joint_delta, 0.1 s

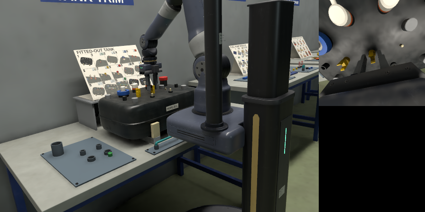R joints -1 23 106 0 51 1, 418 7 213, 0 0 -100, 0 -100 0, 34. Torso joints 495. Base. Camera -521 791 447, 73 -64 -26, -67 -74 -7

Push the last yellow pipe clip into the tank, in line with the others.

R501487494500519499500 B500500500
